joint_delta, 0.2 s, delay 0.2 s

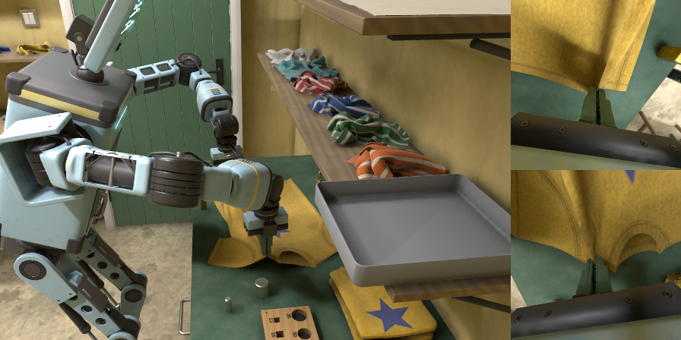R joints 120 36 -121 90 -83 64 -50, 536 -232 870, 1 0 -100, 98 19 1, 4. L joints 120 40 -121 109 -92 64 -11, 451 203 860, -1 0 -100, -98 -19 1, 3. Torso joints 448. Base. Camera 411 -1126 1600, 9 88 -47, 99 -11 0

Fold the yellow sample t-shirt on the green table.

R499500500500500500500502 L463484479487461464516502 B500500500
